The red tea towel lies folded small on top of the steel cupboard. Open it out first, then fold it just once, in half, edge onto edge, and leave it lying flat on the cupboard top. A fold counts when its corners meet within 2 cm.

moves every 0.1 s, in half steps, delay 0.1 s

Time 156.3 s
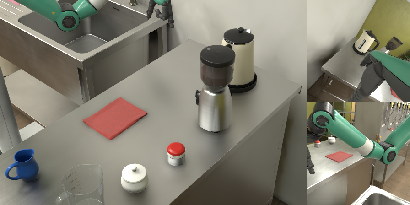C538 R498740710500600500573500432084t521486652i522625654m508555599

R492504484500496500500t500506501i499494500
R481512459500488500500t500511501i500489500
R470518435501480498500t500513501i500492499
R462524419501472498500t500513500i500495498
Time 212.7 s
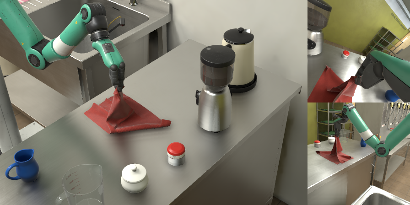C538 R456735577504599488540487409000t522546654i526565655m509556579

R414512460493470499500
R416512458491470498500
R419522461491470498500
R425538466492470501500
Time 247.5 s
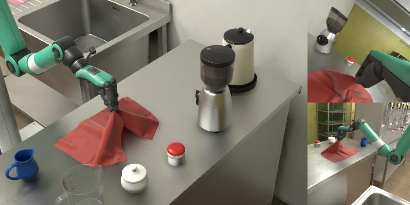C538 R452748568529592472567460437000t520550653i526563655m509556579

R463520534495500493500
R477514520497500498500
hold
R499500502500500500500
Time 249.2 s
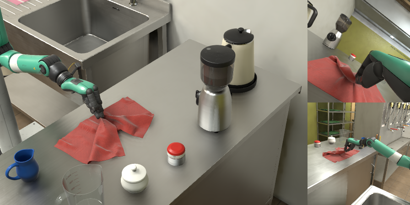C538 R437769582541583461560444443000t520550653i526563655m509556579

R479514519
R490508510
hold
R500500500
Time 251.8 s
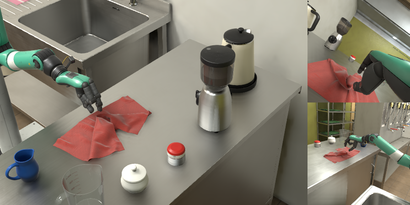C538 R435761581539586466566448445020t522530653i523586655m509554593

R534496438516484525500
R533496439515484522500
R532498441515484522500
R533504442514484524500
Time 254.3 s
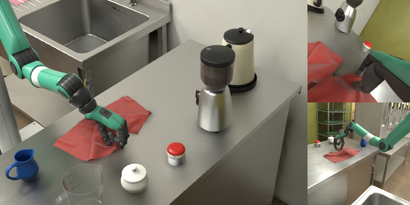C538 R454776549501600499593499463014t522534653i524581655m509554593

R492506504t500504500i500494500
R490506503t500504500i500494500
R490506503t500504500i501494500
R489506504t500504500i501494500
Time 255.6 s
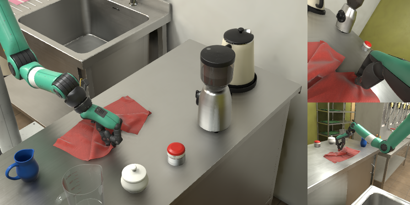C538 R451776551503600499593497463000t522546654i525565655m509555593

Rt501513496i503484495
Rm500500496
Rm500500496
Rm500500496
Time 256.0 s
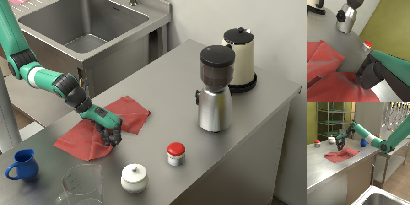C538 R451776551503600499593497463000t522546653i526564655m509554588

R497492500498498499500m500500496
R494468498498494496500m500500496
R492446494497488490500m500500496
R491434493497484488500m500500496
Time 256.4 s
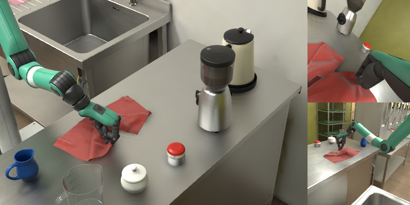C538 R450771550505600498594494466000t522546653i527565655m509554583

R491434493497484490500m500501497
R491440493496488492500m500501498
R494458495499492494500m500502498
Rm500501499
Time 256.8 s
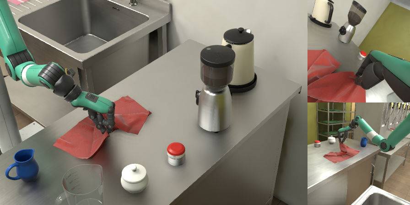C538 R448758549513599496596486477000t522546653i527565655m509555579

R501498498
R502500501500500500500
hold
R500500500
hold
R498496499
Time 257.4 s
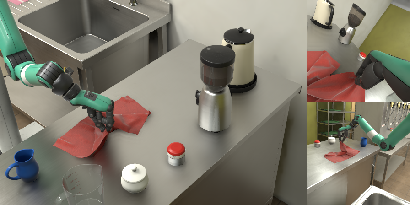C538 R448756548514599497596486477000t522546653i527565655m509556579

R484478498501496496500
R467460497499492492500
R447462499498490486500
R433474503500486484500
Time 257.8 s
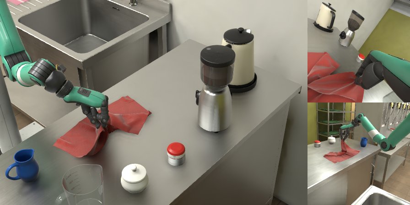C538 R444750548519598496596481481000t522546653i527564655m509556579

R424488506499484482500
R423498507499482479500
R421508509501482480500
R423516507499482482500
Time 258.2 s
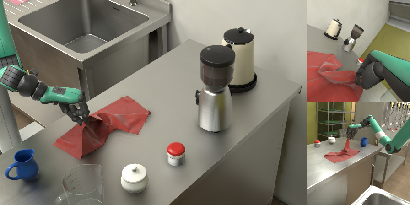C538 R427748550533594498594466494000t522546653i527564655m509556579

R430528508501484483500
R440536508501486486500
R453538508500490490500
R467532507501494493500
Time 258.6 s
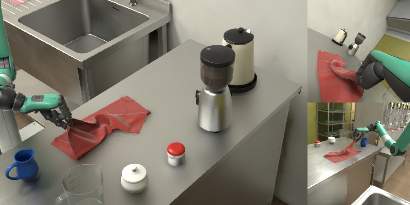C538 R413754552545589502589455504000t522546653i527564655m509556579

R482518503
R494506501
hold
hold
hold
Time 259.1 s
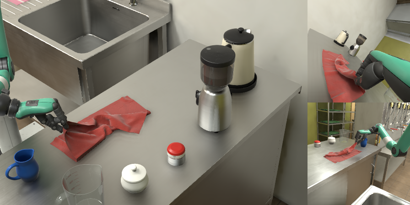C538 R410757552547588503588453506000t522546653i527564655m509556579

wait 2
R488514506500498497500
R475528508499498494500
R470534509500498490500
R471536510502496488500
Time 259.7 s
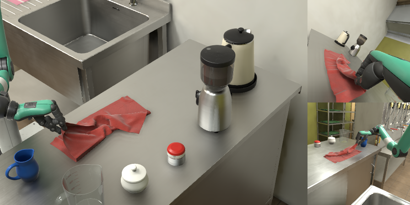C538 R407760553549587503587451506000t522546653i527564655m509556579

R473538509502496491500
R475538508501498493500
R479532507501498493500
R485524506501498496500
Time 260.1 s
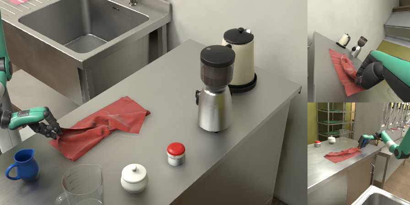C538 R402769555555583505583444508000t522546653i527564655m509556579

R492514504
R499504502500500500500
hold
hold
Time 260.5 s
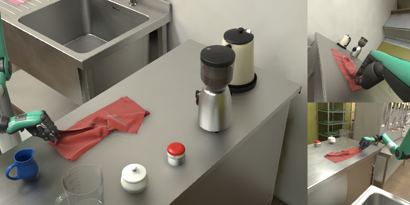C538 R400772556557582506581442508000t522546653i527564655m509556579

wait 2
Rt501511497i501488496m500500501
Rt500500498i498502499m500499506
R500498500t500488500i497517501m500501509
Rt500485500i496522500m500499511
Rt500485501i497521500m500499509
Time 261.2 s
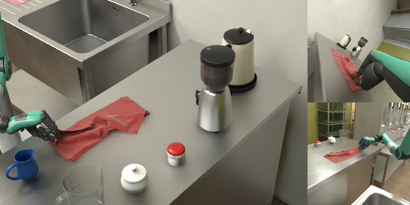C538 R400772556557582506581443508000t521544653i525567655m509555584

Rt500492500i499510499m500499505
Rt500497500i500503500
Rm500500501
hold
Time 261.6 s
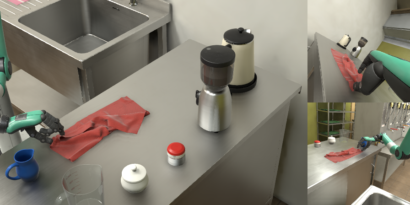C538 R400772556557582506581443508021t521529653i523587655m509555593

hold
R496498499t500501500
R488496498
R481492498
R477488500
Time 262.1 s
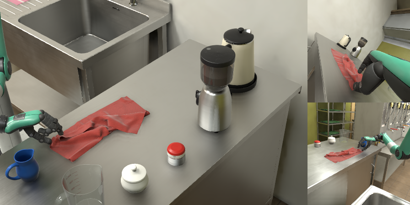C538 R398771556557582506581442508021t521530653i523587655m509554593

R477480500
R481470498
R497456500500504503500
R516442505503512505500
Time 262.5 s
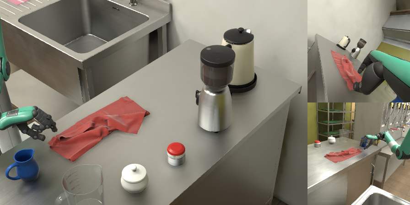C538 R394766556557582505582443508020t521530653i523587655m509554593

R541446512507520511500
R563468520507526513500
R574486526506528512500
R570496528507530511500
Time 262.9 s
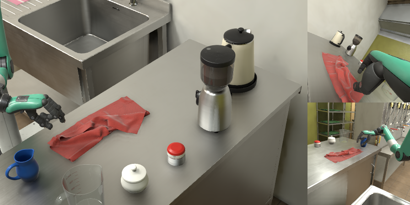C538 R404757559550587500586450492020t521530653i523587655m509554593

R565500524508530512500
R561500523507528513500
R561500523506530512500
R559500522506530512500
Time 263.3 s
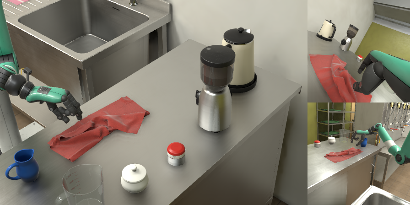C538 R418756564540592496587461469020t521530653i523587655m509554593

R558502521506528512500
R558504521506528512500
R559502522507530513500
R561502520507530513500
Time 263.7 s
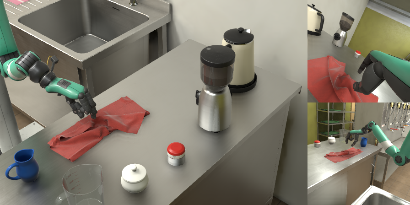C538 R431757569529596493581472448020t521530653i523587655m509554593

R561500520506528515500
R561502520506528515500
R562506519507530513500
R566510517507530513500
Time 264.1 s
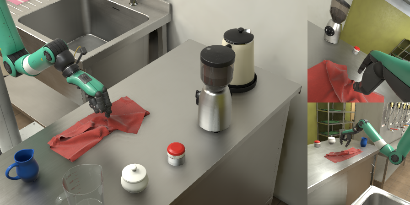C538 R444758573516599494569484430020t521530653i523587655m509554593

R569520509507528513500
R571530501506526512500
R568536495504524511500
R560536492505520509500
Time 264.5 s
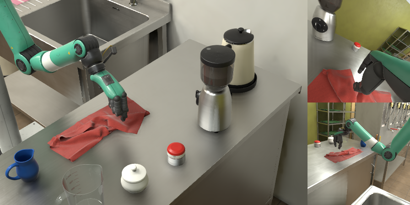C538 R459763574505600497553495416020t521530653i523587655m509554593

R549532493503512505500
R538526494
R522518495
R508508496
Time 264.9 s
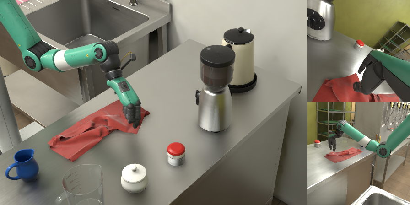C538 R469770573500600499547499412020t521530653i523587655m509554593

hold
hold
R500500500
R500508500
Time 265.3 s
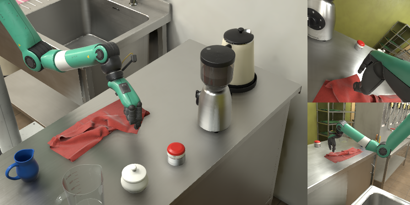C538 R470771573501600499547498412020t521530653i523587655m509554593

R500520500503500502500
R499526502
R499524502
R499518502
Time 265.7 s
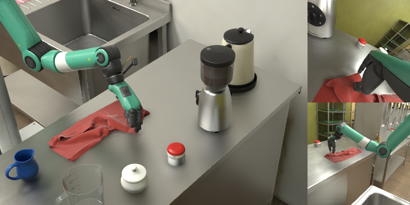C538 R469775573500600500547500412020t521530653i523587655m509554593

hold
R500506500
hold
Ri499499499
R498506503t500505500i500493500
R496506505i500494500
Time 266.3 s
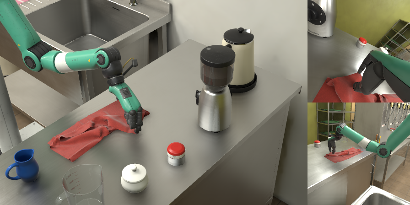C538 R470776573500600500547500412020t521530653i523586655m509554593

R497506508t500505500
R495506509t500505500i501494500
R495506509i501494500
R494506508t501504500i501494500
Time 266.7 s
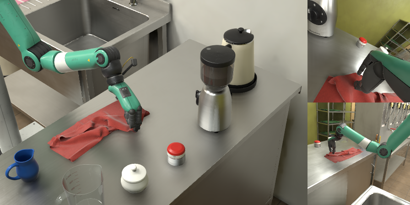C538 R469776574500600500547500412011t521536653i523580655m509554593

R494506508t501504500i501494500
R495506509502500501500t500503500i500494500
R495506509t500503500i501494500
R495506509t500503500i501494500
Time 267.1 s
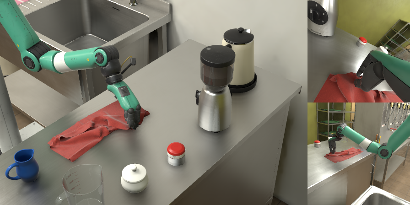C538 R468776576500600500547500412001t521542653i524572655m509554593

R497506508t500503501i501494500
R496506505t500503500i501494499
Rt500504500i501494498
Rt500505500
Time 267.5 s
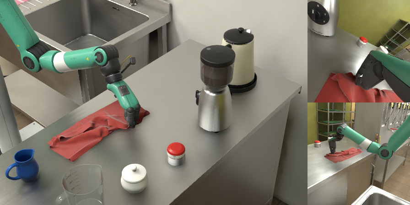C538 R468776577500600500547500412000t521546653i525566655m509554593

hold
Rt500502499i500498499
Rt501507497i501492498m500500497
Rt502511496i502488496m500499496
